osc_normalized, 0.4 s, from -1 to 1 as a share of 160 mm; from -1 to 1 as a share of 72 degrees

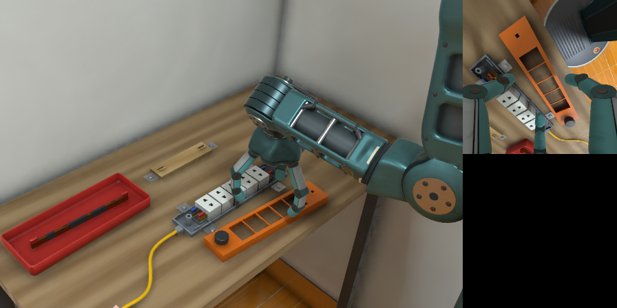R 324 -20 59, 0 0 -100, -45 89 0, 95, tips 0 -56 153, 48 28 152, -48 28 153. Base. Camera -174 577 733, 57 -56 -61, -67 -74 5

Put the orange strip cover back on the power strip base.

[-0.001, -0.001, -0.076, 0.000, 0.000, 0.000, -0.29, 0.000, 0.000, 0.000, 0.000, 0.000, 0.000, 0.000, 0.000, 0.000, 0.000, 0.000, 0.000]
